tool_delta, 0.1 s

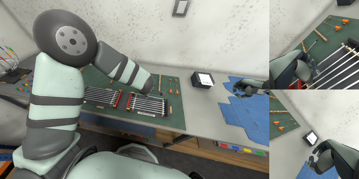R 479 352 248, 0 100 1, 22 0 98, 3, tips 15 28 91, 15 50 91, 5 36 62, -8 34 55. L 78 481 322, 8 99 -14, -7 -13 -99, 0, tips 14 -33 91, 16 -45 92, 6 -37 60, -8 -34 53. Base. Head 12 52. Camera 557, 0 79 62, 100 0 0

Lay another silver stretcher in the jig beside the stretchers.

R500500500500500500499t500500500i500500500m500500500r500500500 L506503502500500500500t500498499i500502499m500500500r500500500
